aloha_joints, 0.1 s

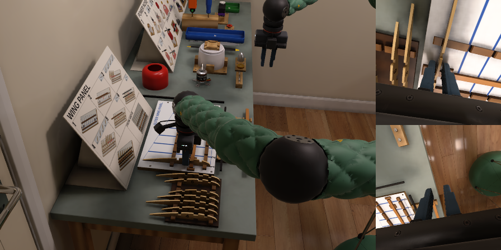R joints 116 57 -110 120 -76 85 -42, 658 -259 168, 0 1 -100, -98 -21 0, 21. L joints 109 37 -122 97 103 -69 65, 820 192 21, 0 0 -100, 21 -98 0, 14. Torso joints 502. Camera 535 1076 878, 24 -75 -61, -95 -32 2
[1.908, 0.654, -2.127, 1.700, 1.798, -1.196, 1.137, 0.13, 2.033, 0.988, -1.912, 2.092, -1.335, 1.482, -0.726, 0.19, 0.502]

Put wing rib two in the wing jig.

[1.915, 0.654, -2.127, 1.701, 1.804, -1.200, 1.136, 0.13, 2.033, 0.988, -1.912, 2.092, -1.335, 1.481, -0.726, 0.19, 0.502]
